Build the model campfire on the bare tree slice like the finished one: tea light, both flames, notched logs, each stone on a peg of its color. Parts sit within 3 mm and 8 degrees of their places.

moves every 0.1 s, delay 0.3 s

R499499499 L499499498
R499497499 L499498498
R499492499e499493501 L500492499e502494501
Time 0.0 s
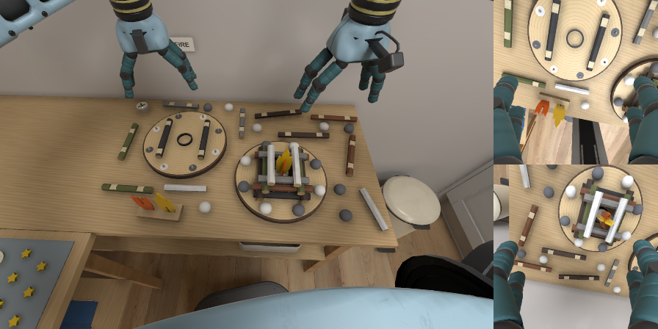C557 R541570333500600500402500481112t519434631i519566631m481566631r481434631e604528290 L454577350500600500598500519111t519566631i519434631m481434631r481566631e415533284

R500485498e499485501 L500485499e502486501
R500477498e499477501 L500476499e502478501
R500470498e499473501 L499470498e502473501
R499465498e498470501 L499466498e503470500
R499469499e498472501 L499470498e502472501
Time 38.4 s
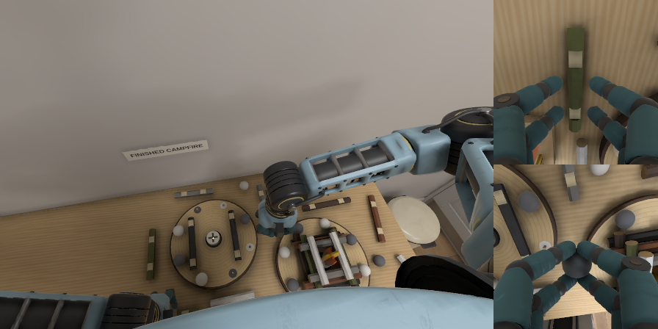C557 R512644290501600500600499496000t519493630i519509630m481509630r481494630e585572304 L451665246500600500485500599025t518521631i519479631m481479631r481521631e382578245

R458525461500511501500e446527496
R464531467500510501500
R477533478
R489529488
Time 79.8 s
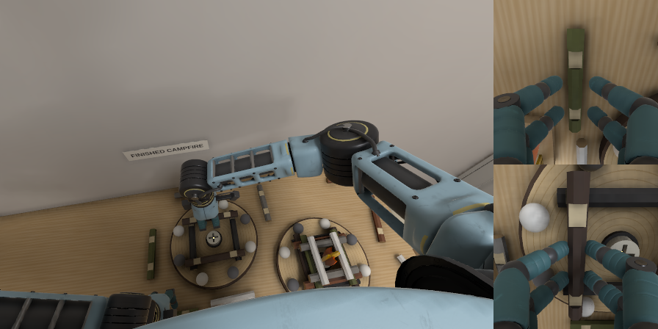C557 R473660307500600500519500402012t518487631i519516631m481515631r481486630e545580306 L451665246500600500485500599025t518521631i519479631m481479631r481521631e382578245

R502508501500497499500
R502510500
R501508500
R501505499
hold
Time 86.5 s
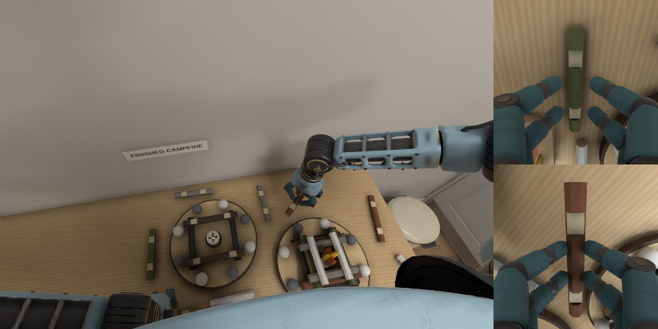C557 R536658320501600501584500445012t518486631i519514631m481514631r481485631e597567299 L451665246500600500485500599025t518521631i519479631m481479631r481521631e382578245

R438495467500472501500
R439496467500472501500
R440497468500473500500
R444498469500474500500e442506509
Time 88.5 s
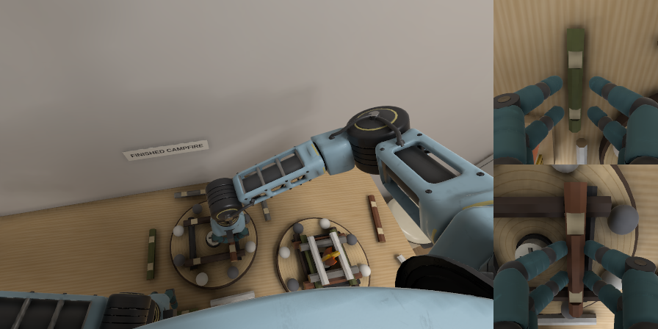C557 R488661295500600499598500519012t518486631i519514631m481514631r481485631e557576309 L451665246500600500485500599025t518521631i519479631m481479631r481521631e382578245

R501499499t500501500i500501500m500501500r500501500
Rt500498500i500502500m500502500r500498500
Rt500496500i500504500m500504500r500496500
R501498500t500490500i500509500m500509500r500490500
R501495500t500490500i500509500
R505488500t500494500i500506500r500494500
R512483500500501500500
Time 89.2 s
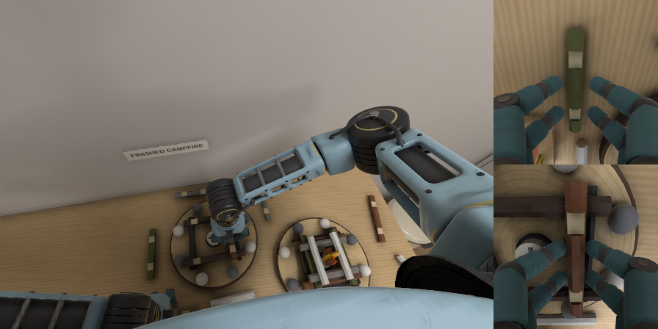C557 R488661295500600499598500519022t518481631i519519631m481519631r481481631e557576309 L451665246500600500485500599025t518521631i519479631m481479631r481521631e382578245

R528479503500502500500
R545479505500503500500
R557480507500504500500
R563482507500504499500
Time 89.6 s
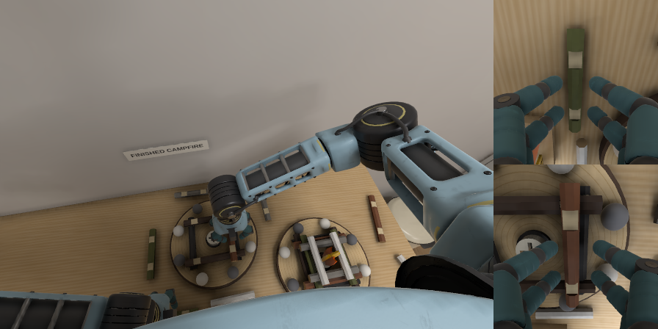C557 R492656296500600499598500518034t518475631i519525631m481525631r481475631e562573310 L451665246500600500485500599025t518521631i519479631m481479631r481521631e382578245

R566485508500505499500
R566487508500505499500
R566489508500505499500
R567491507500504499500e559478463
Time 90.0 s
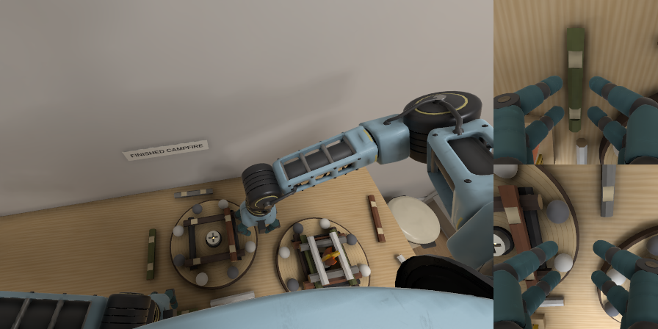C557 R512650299499600500599501513034t518475631i519525631m481525631r481475631e582566307 L451665246500600500485500599025t518521631i519479631m481479631r481521631e382578245

R567493508500504499500
R567496507500504499500
R567500507500505499500
R567503507500505499500
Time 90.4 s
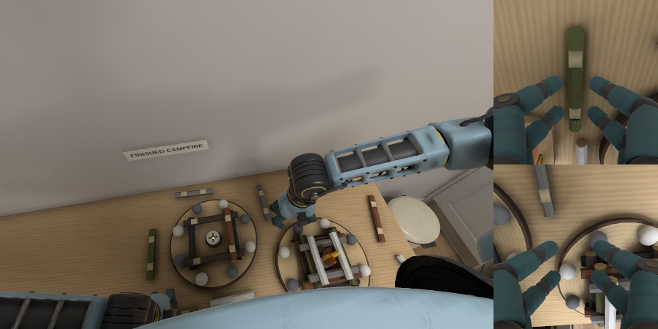C557 R534646302499600500600501508034t518475631i519525631m481525631r481475631e604559295 L451665246500600500485500599025t518521631i519479631m481479631r481521631e382578245

R566507508500504499500
R566511508500504499500
R565516508500504499500
R564519507500505499500
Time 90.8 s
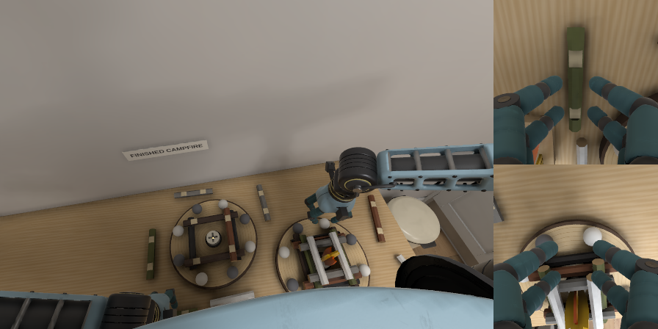C557 R557647305499600500600501502034t518475631i519525631m481525631r481475631e618556276 L451665246500600500485500599025t518521631i519479631m481479631r481521631e382578245

R563521507500504499500
R562522507501504499500
R560523507501504499500
R556523506501504499500
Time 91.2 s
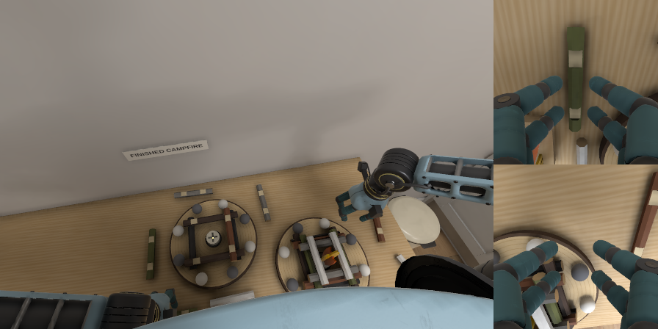C557 R579653308499600499600501497034t518475631i519525631m481525631r481475631e623554263 L451665246500600500485500599025t518521631i519479631m481479631r481521631e381578245

R544522505
R529519503501502499500
R515512501
hold
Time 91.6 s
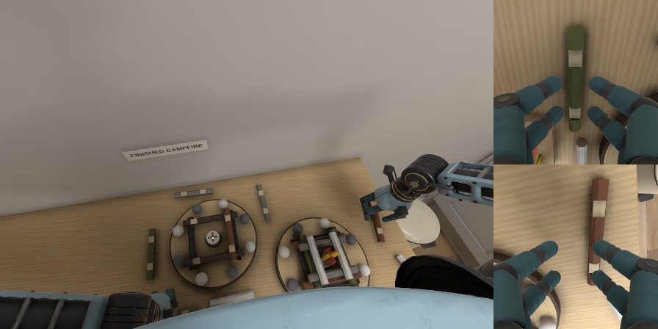C557 R599662310499600500600501493034t518475631i519525631m481525631r481475631e623554260 L451665246500600500485500599025t518521631i519479631m481479631r481521631e381578245

hold
R499499499500500500500
hold
hold
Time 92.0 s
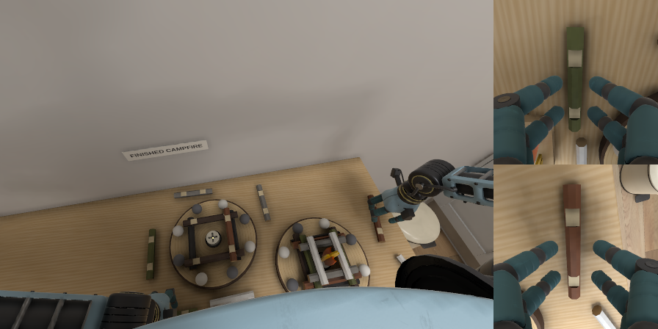C557 R603665311500600500600500492034t518475631i519525631m481525631r481475631e623555262 L451665246500600500485500599025t518521631i519479631m481479631r481521631e381578245

R498507500t500505500i500494500m500495500r500506500
R497515500
R497519500t500505500m500495500
R499517499t500505500i500494500m500495500r500506500
R499510499t500505500i500494500m500495500r500506500
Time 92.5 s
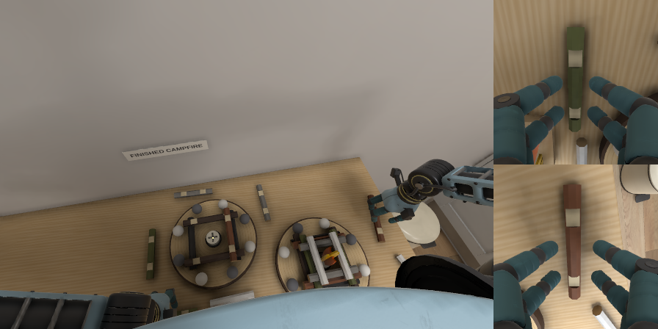C557 R603666311500600500600500492029t518477631i519523631m481523631r481477631e622555264 L451665246500600500485500599025t518521631i519479631m481479631r481521631e381578245

Rt500505500i500494500m500495500r500506500
Rt500505500i500494500m500495500r500506500
R500500499t501500500i500499500m500497500r500501500
R500500499t500504498i500492497m500493497r500507497
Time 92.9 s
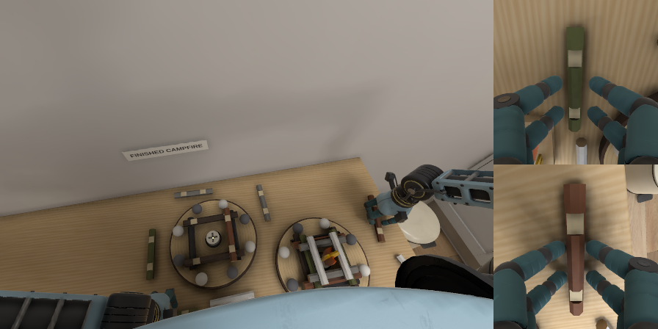C557 R602672311500600500600500492017t518483631i519516631m481518631r481484631e621557267 L451665246500600500485500599025t518521631i519479631m481479631r481521631e381578245

R500498499t500509496i500485493m500486494r500514493
R498488500t500512495i500481491m500482492r500519491
R493476501
R480465505500499500500
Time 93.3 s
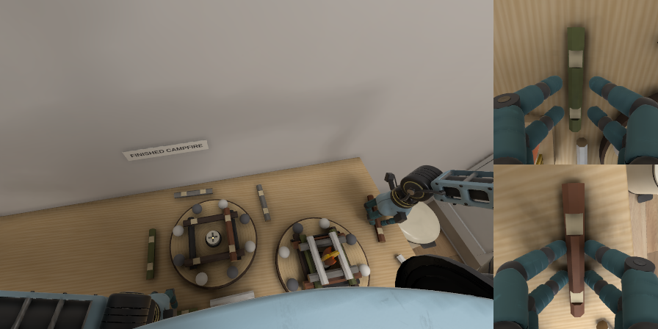C557 R602672311500600500600500492013t519485631i519515631m481515631r481486631e621557267 L451665246500600500485500599025t518521631i519479631m481479631r481521631e381578245

R465462509500498500500
R451468514500497500500
R443477517
R438486518500497500500
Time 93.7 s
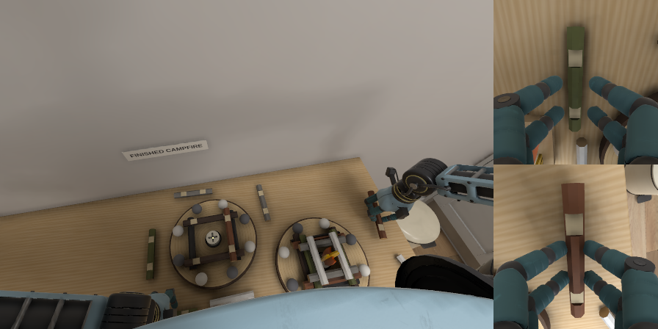C557 R596662313500600500600500493012t519485630i519514631m481515631r481486631e623555263 L451665246500600500485500599025t518521631i519479631m481479631r481521631e381578245

R436492517500497500500
R435495515500497500500
R435496514500497501500
R434497511500497501500
